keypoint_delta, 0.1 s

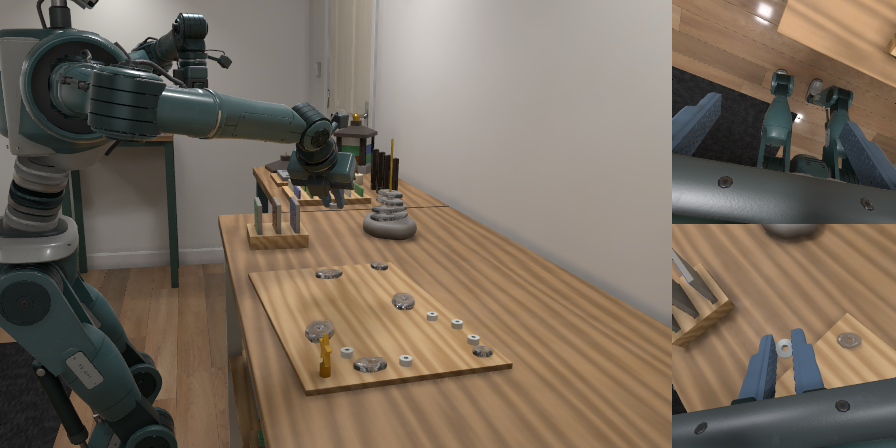R 0 248 1132, 21 71 67, 96 0 -29, 15. L -336 136 1519, 0 100 0, 40 0 -92, 110. Base. Camera 387, 0 25 97, 100 -2 0

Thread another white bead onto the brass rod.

R510475551536500489505500493 B500500500
